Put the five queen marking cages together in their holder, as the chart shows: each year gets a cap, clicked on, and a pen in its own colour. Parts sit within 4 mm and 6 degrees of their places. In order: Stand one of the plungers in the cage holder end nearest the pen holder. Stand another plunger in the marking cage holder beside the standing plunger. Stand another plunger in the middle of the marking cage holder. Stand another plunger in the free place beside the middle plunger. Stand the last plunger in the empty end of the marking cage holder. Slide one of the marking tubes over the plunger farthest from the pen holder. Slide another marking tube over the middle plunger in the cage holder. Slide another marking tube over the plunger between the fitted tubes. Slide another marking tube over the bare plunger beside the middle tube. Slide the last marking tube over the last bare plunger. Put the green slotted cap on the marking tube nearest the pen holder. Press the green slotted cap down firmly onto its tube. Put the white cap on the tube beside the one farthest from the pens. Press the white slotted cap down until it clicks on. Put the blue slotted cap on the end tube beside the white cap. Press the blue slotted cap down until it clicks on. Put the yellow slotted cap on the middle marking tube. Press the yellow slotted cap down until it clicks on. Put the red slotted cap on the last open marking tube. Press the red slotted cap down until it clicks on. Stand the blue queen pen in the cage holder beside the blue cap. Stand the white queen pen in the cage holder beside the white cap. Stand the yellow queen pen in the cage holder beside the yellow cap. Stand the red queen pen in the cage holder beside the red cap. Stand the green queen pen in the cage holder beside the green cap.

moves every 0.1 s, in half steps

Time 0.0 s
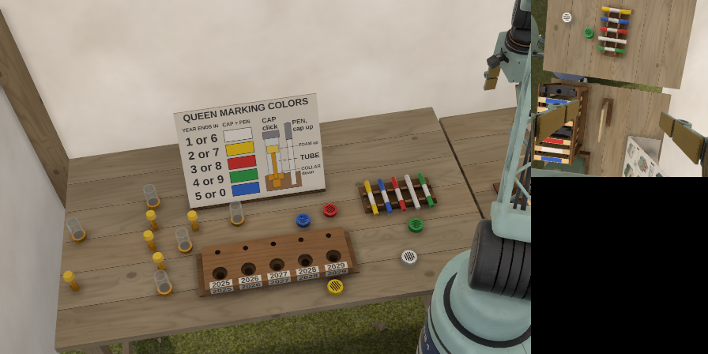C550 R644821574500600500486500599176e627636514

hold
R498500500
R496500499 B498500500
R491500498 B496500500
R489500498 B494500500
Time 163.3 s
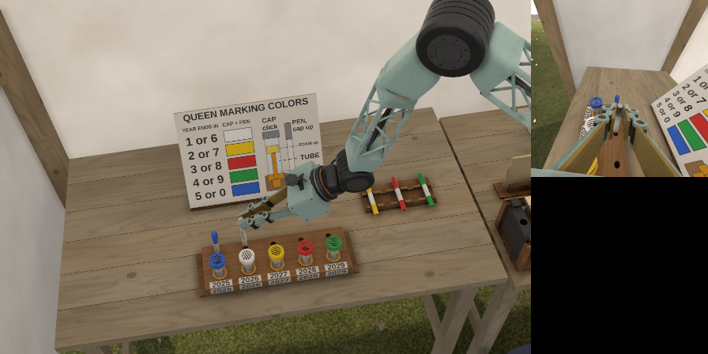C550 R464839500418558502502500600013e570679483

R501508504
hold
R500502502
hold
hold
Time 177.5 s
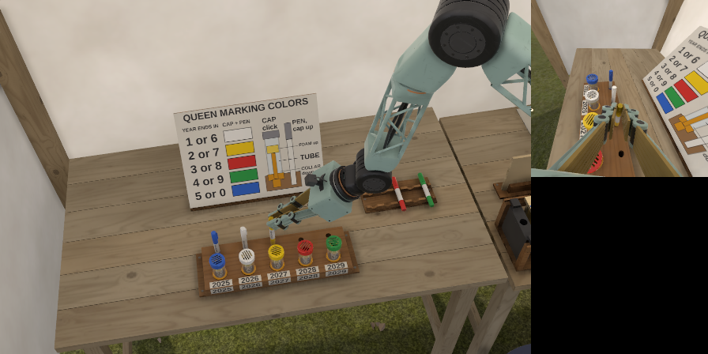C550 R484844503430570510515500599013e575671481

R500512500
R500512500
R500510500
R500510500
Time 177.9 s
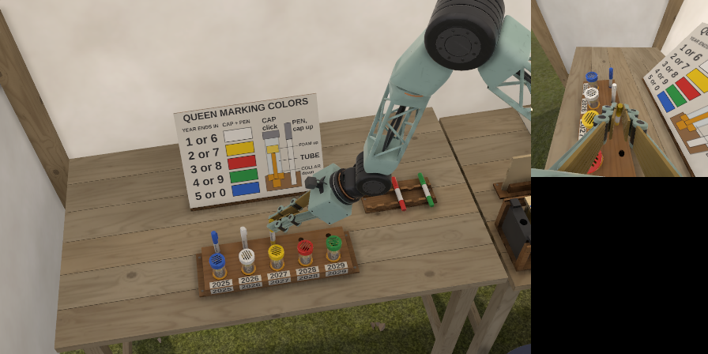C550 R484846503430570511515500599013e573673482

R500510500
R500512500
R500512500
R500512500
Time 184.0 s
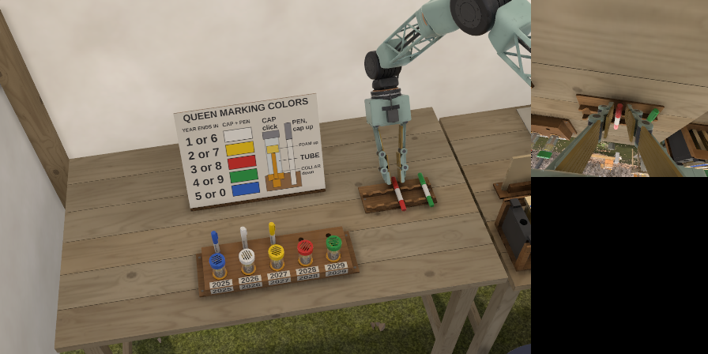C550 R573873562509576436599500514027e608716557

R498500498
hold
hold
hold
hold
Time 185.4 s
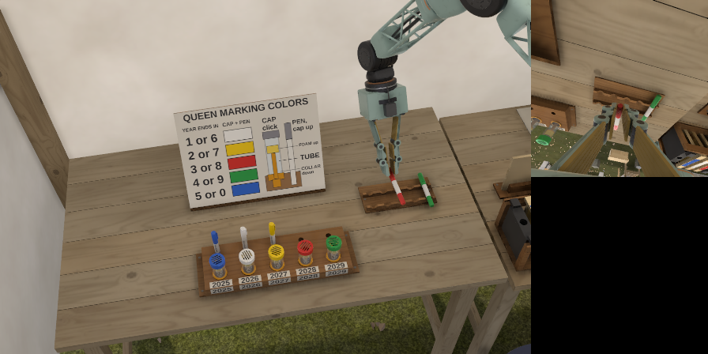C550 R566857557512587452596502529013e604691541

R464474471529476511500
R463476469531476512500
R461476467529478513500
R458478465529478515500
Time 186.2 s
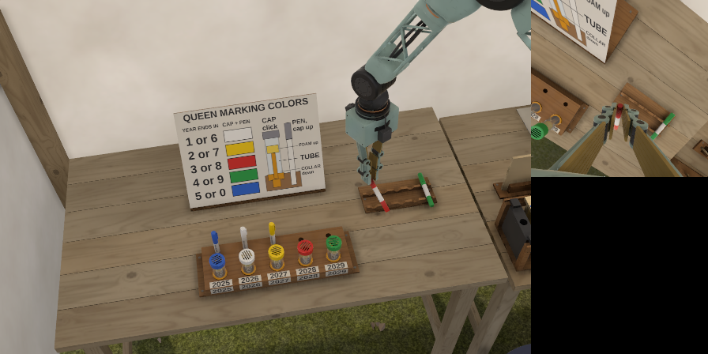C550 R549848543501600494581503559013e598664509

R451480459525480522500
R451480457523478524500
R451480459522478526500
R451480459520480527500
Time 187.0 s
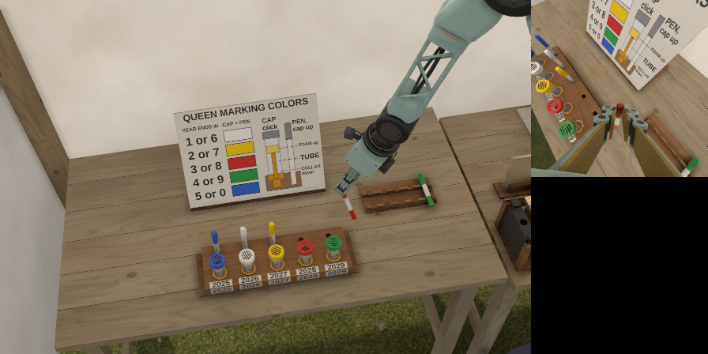C550 R529840526466592519559505581013e595652489

R448482455518480527500
R449484459518480529500
R449484457516478529500
R449486459516478531500
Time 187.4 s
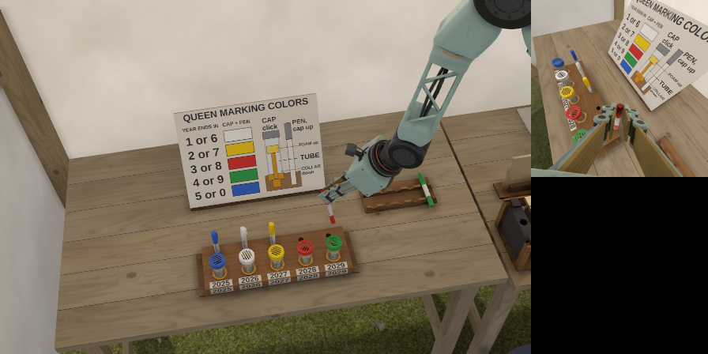C550 R518836517446581525546503589013e591654483

R449490457514478530500
R448494455514476530500
R449508459511480524500
R454522462508484519500
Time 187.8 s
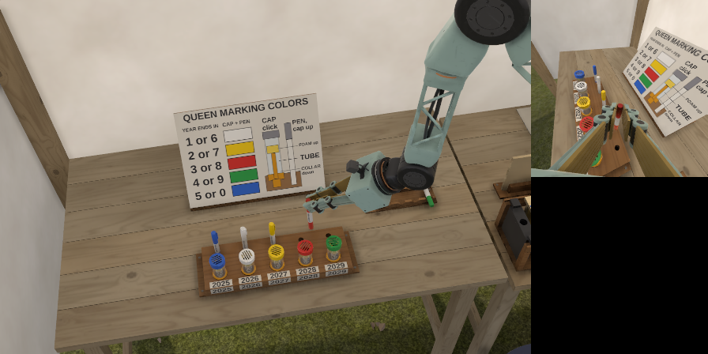C550 R508835508430567523532500595013e583661481

R469530476504490511500
R488528490501494506500
R500520500
hold
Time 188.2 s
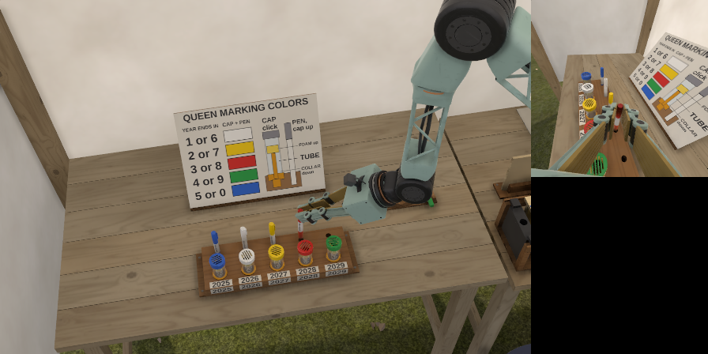C550 R504840505425563521527500596013e577669482

hold
hold
hold
hold
R498502502
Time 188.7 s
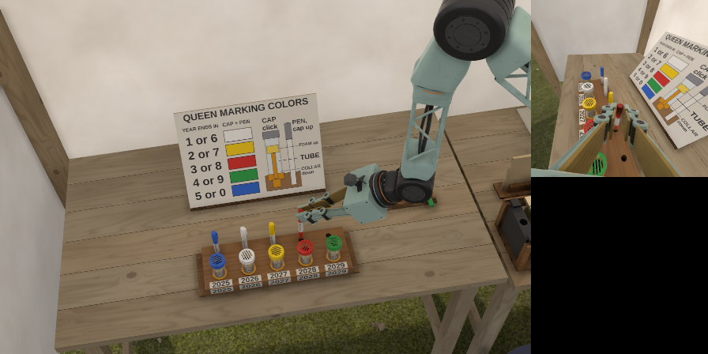C550 R504840505425563521527500596013e577669483

R498506502
R498510502
R498510500
R500512500
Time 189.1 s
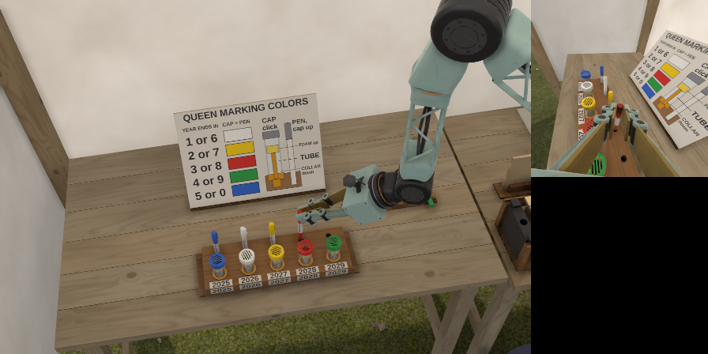C550 R503842505425563521527500596013e576671484

R500512500
R500512500
R500510500
R500510500
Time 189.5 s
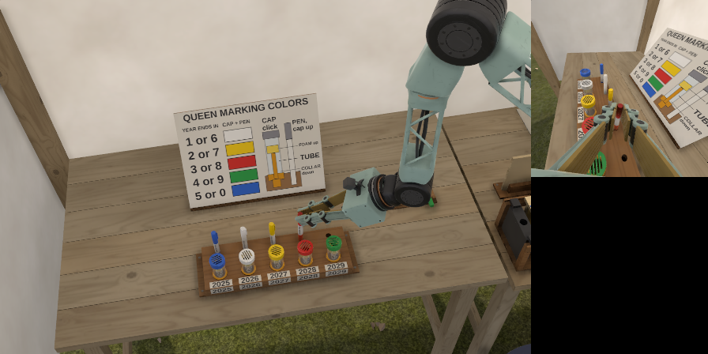C550 R503844505425563521527500596013e575673484

R500512500
R500512500
R500512500
R500512500
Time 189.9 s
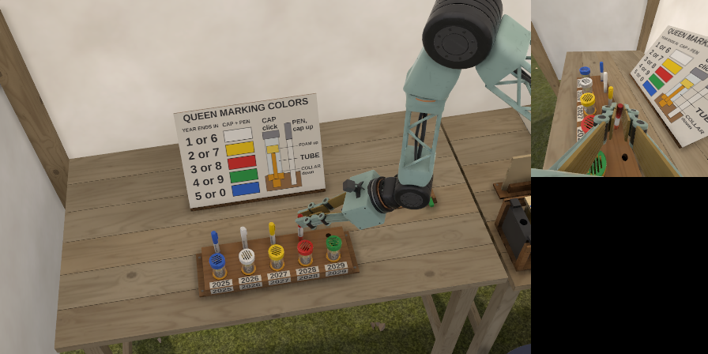C550 R503846505425563521527500596013e573675485

R500512500
R500510500
R500510500
R500512500
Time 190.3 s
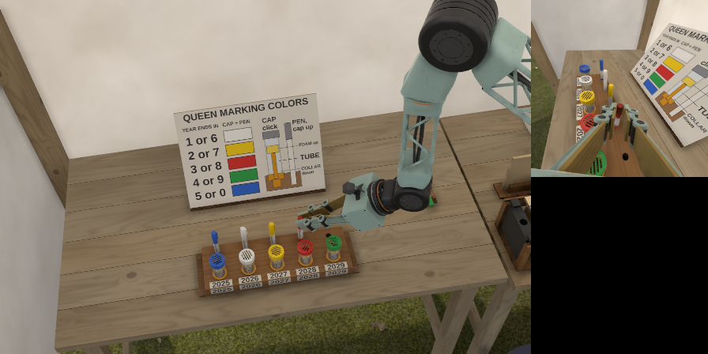C550 R503849505425563521527500596013e572677485

R500512500
R502510500
hold
hold
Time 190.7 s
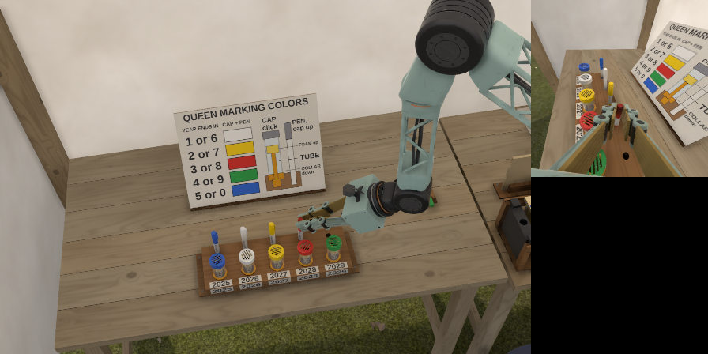C550 R503850505425563521527500596013e571679486

hold
R500500500500500500510
hold
hold
hold
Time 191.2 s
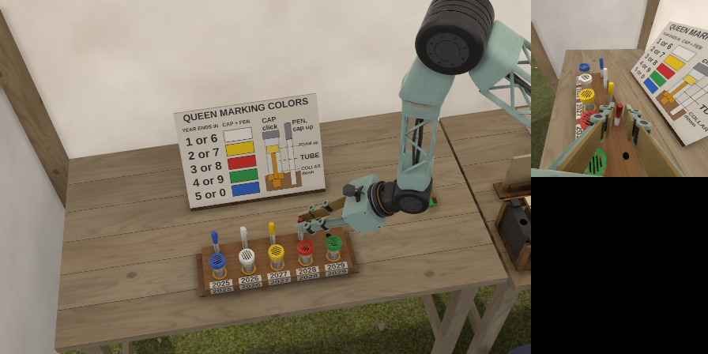C550 R503850505425563521527500596024e571679486

R502496500500500500505
R510484498
R518470500500502498500
R529460511497504496500
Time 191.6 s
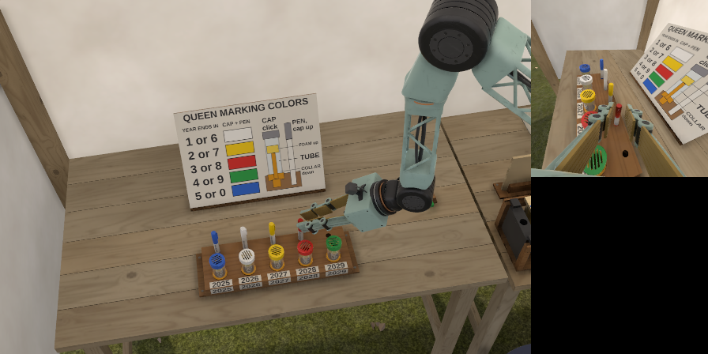C550 R505847505425563521527500596029e573676485

R537462523496510489500
R554478536492516479500
R562492543488520472500
R562504547486520468500
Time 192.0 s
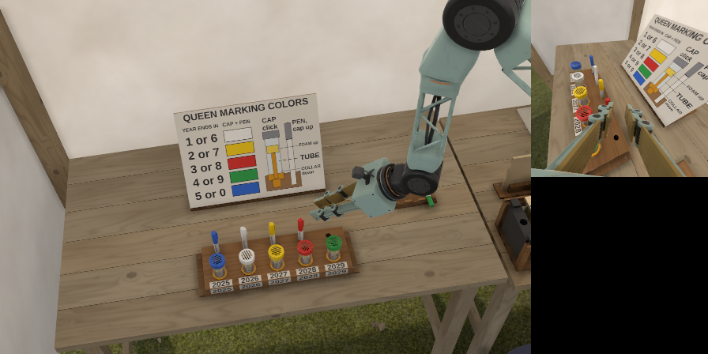C550 R514842510433570524535501594029e582664485

R560510545483520467500
R562512543483522465500
R562512543481522465500
R562514543481520465500
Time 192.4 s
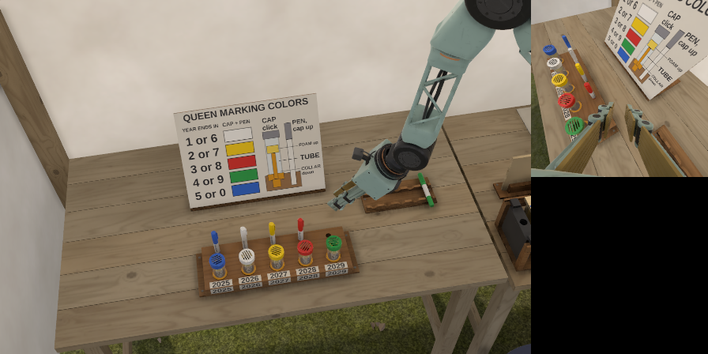C550 R528845520456587522550504586029e591657489

R557514542482518469500
R547512533484516473500
R540510529487514478500
R536510529488514480500
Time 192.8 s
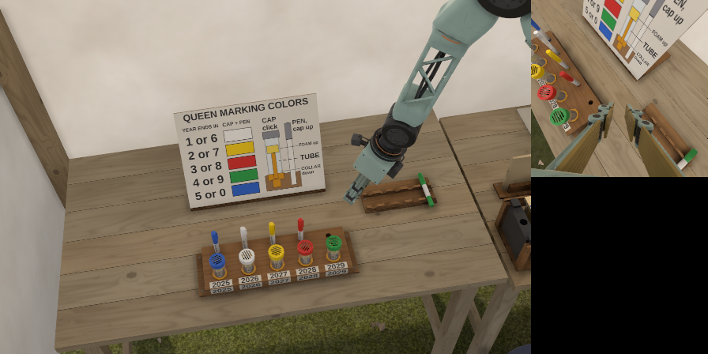C550 R539847527474595515560504580029e595655494

R546512536485516476500
R556514544480518473500
R560516545478520472500
R560516543476520472500
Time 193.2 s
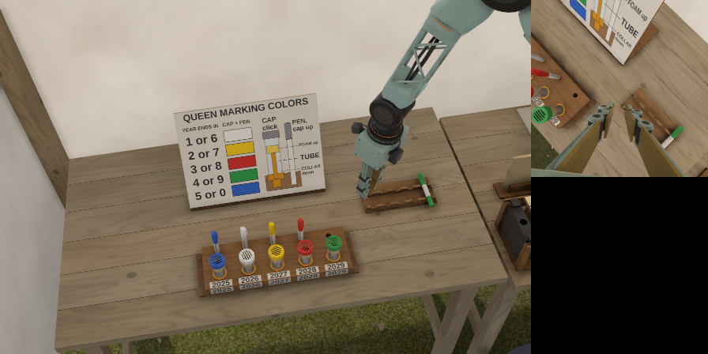C550 R549850535492600504570503571029e597659502

R559516541476520472500
R560516543475520474500
R559518541475520474500
R557518542473520477500
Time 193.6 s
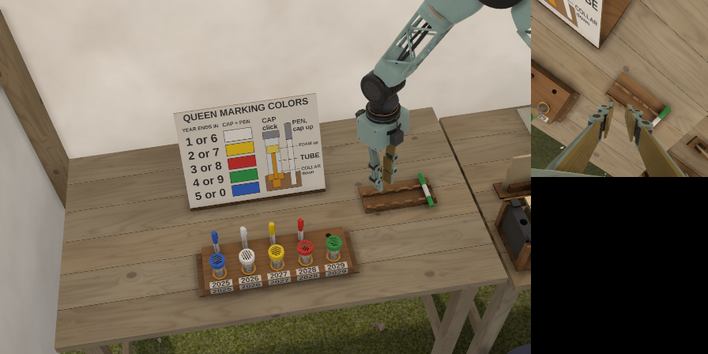C550 R562853543509599486580502560029e599667516

R554516538471522479500
R554514538472524481500
R554516538470524483500
R552516537470522483500
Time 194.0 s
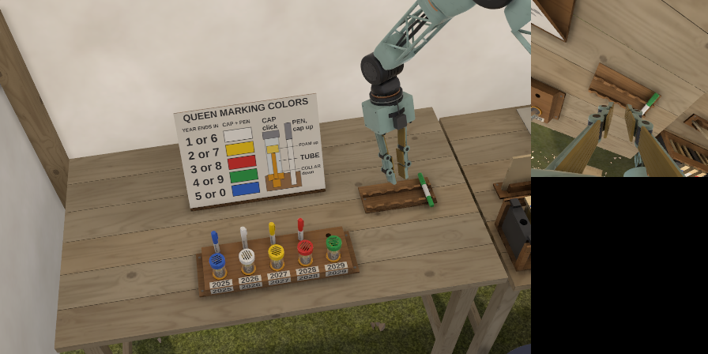C550 R573855550517592464589502546029e603680532

R550518537469524486500
R549516533471524487500
R551516533471526487500
R550518535471526489500
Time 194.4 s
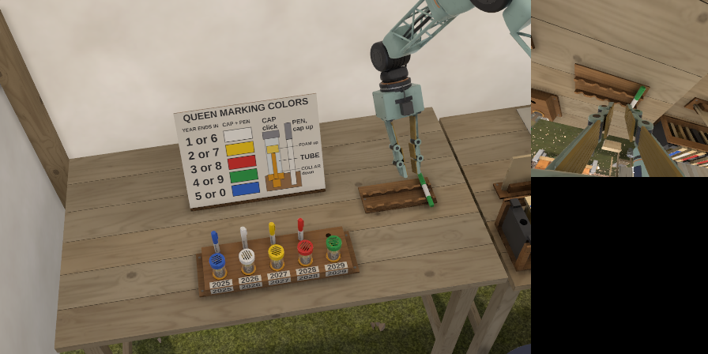C550 R583858557516580443596501529029e611695549

R553524539474526491500
R556526538480522494500
R542526528489514496500
R521524514
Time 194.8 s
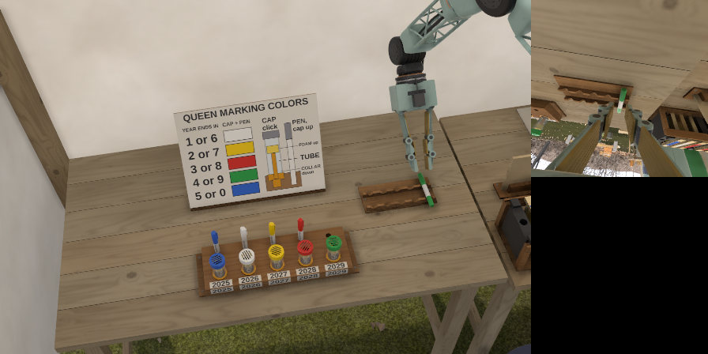C550 R593862564510571430599500514029e621709562

R507516503500502500500
R502508500502500500500
R502502502
hold
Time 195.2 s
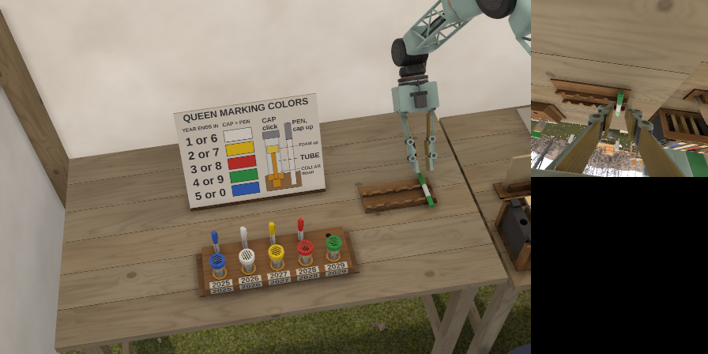C550 R593865565509570430599500513029e621710563

R500502500
R500510500
R498522500
R498532502
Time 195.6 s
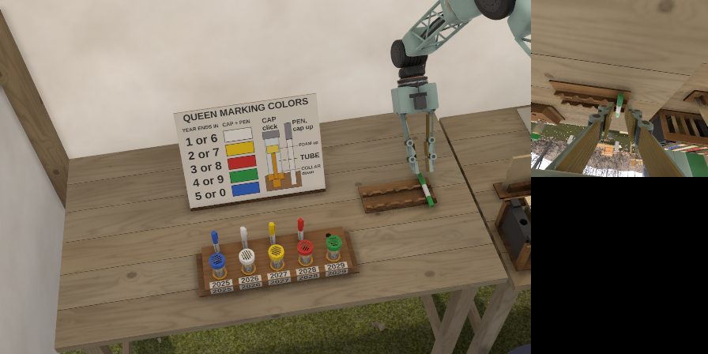C550 R593867565510571430599500514029e621712563

R498538500
R500530500
R500520500
R502510502
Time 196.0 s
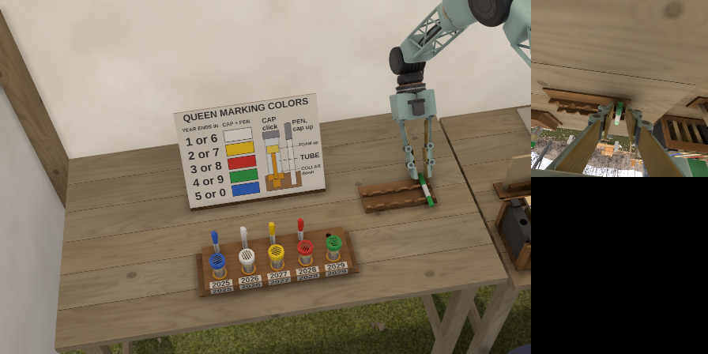C550 R593873565510570430599500514029e620717565

R502506502502500500479
R500502500
R498500498
hold
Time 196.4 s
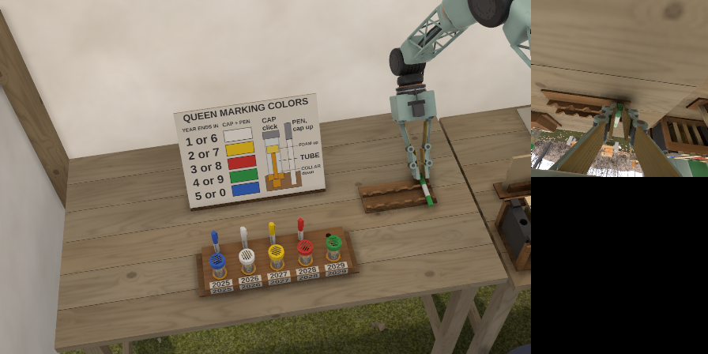C550 R593874565510571430599500514014e620718565

hold
hold
hold
R500484500
R498466498
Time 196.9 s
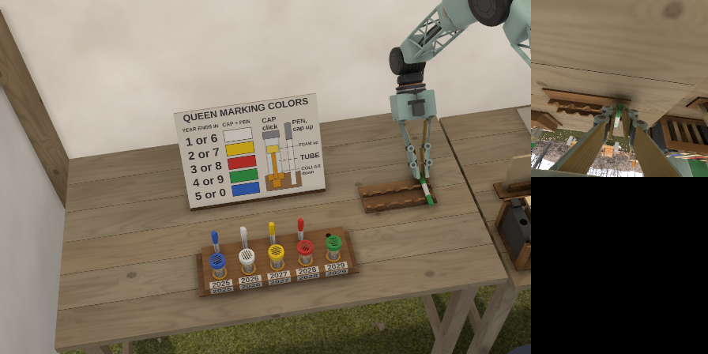C550 R593872565510571430599500514013e620717565

R491442494507494503500
R483430485511488504500
R473434479519480504500
R468452472526476507500
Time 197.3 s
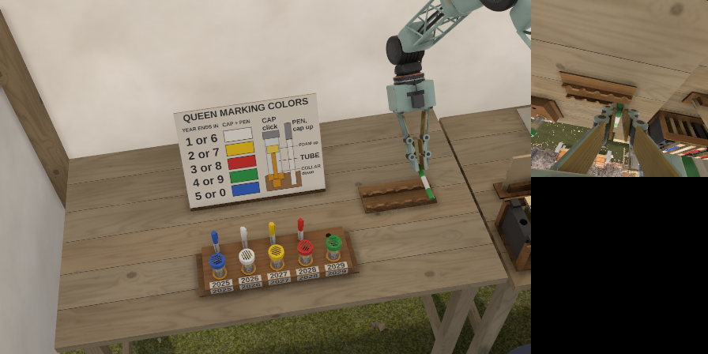C550 R589859562513578439597502523013e618700557

R463466469530474506500
R461472469532476508500
R459474467533476510500
R458476465531476512500
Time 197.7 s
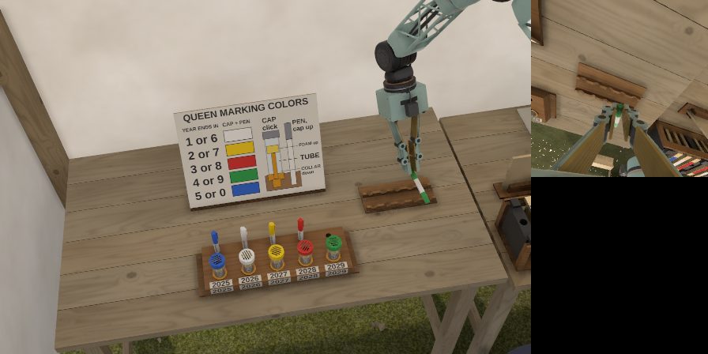C550 R582854556516589457593501538013e610682540

R456478464531478514500
R454480462532478516500
R453480460530478518500
R451480459530480518500
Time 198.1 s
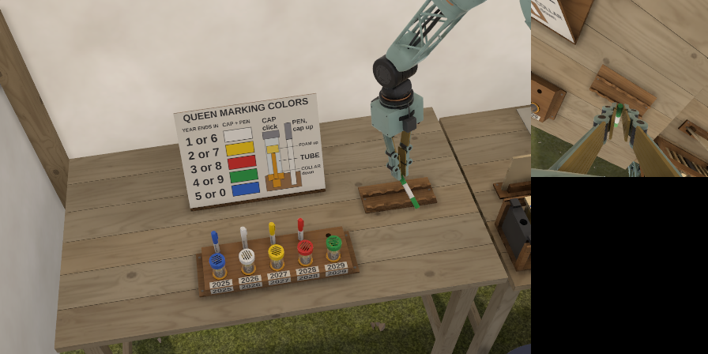C550 R571850547510598483584501554013e606666522

R451480459529480521500
R449482457527480523500
R448482455525480524500
R446482456523480526500
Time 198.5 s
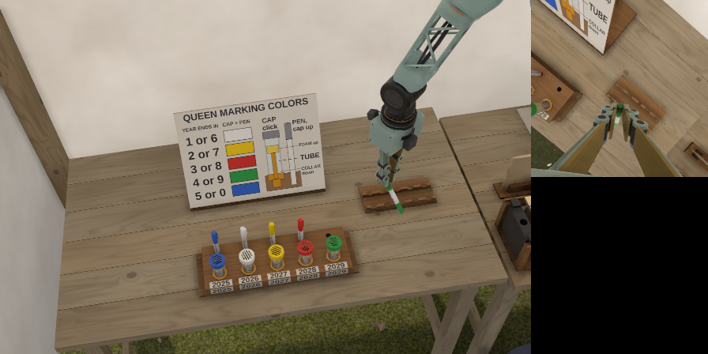C550 R560846538495600504575501566013e604655506

R446480456522480528500
R449482457522482528500
R449482457520482529500
R446482456520482529500
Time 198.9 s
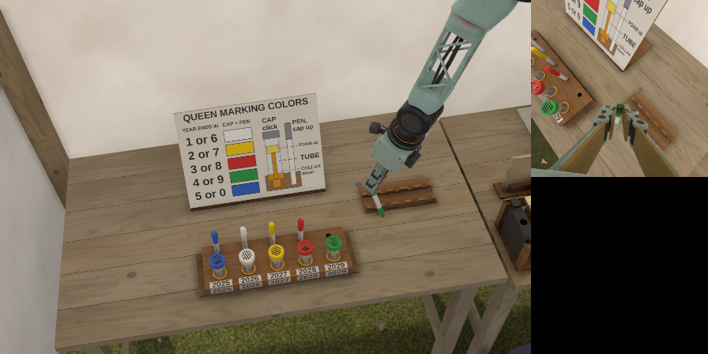C550 R550842530474595517565504576013e602650496

R441482449520480529500
R444484452520480531500
R446484456520480531500
R446484454520482531500
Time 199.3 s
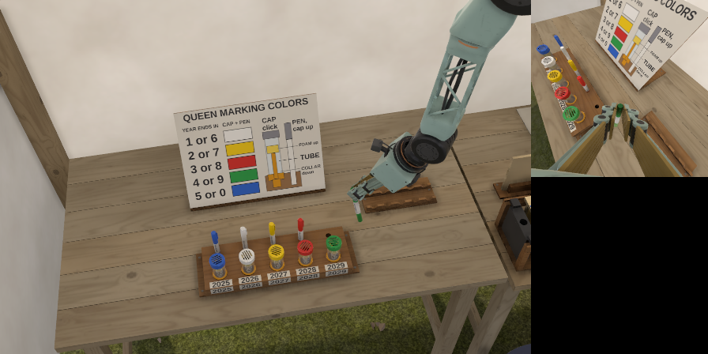C550 R538838520453584526553503585013e597650488

R443488450520482531500
R441492450520482531500
R442498452515482526500
R446506456510484518500
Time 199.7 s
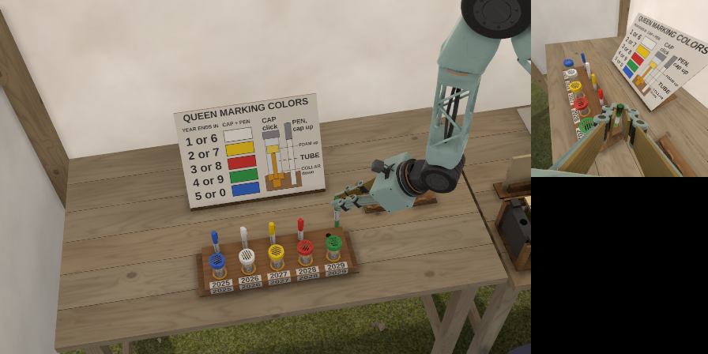C550 R526836510436571530543500590013e587657482

R464518471504490511500
R483524487
hold
R500508500
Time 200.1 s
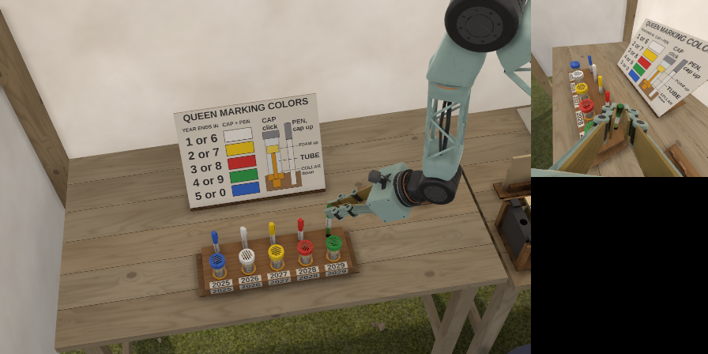C550 R523839507433568529540500592013e581664482

hold
hold
hold
hold
R500502502
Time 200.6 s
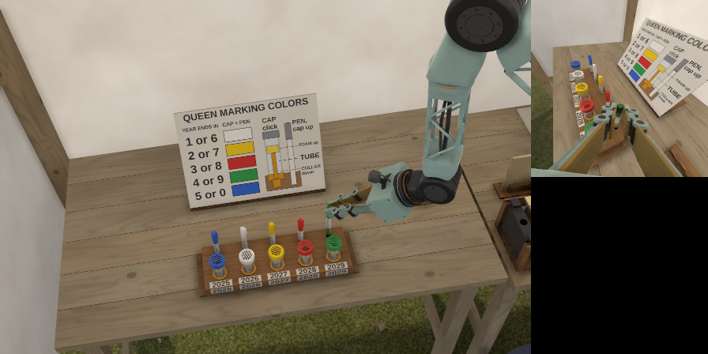C550 R523840507433568529540500592013e581664482

R503506504
R503510504
R500510502
R500512500
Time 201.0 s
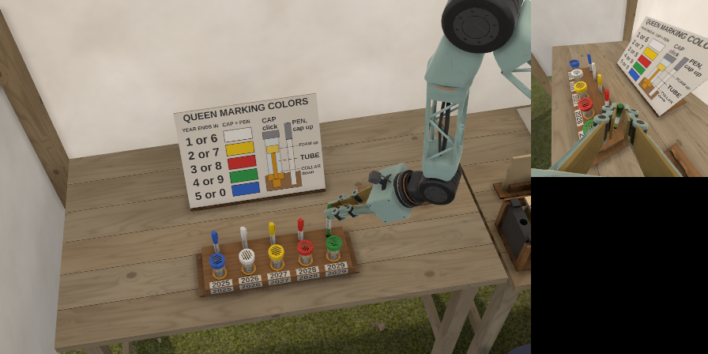C550 R523841508433568529540500592013e580665483

R500512500
R500512500
R500512500
R500512500
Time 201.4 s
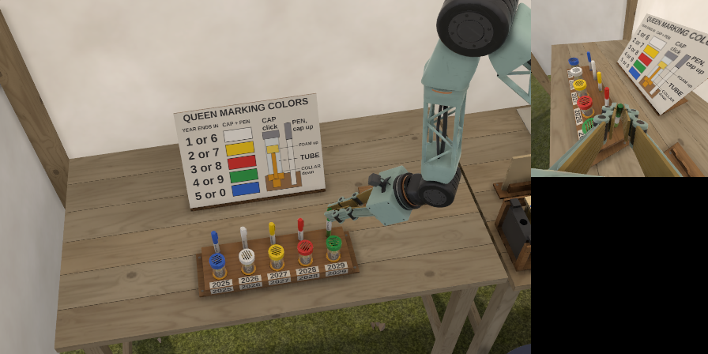C550 R523844508433568529540500592013e578668484

R500512500
R500510500
R500510500
R500512500
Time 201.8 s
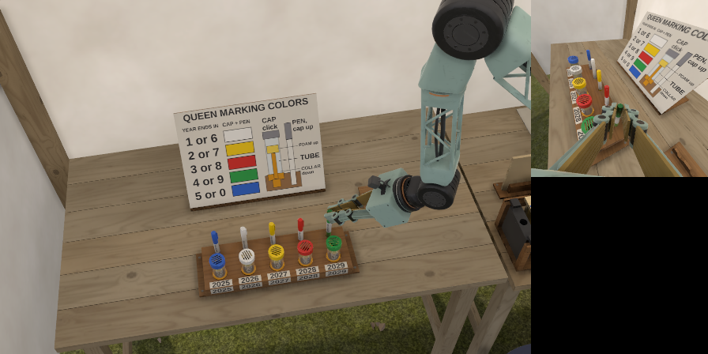C550 R523846508433568529540500592013e577670485

R500512500
R500512500
R500512500
R500512500
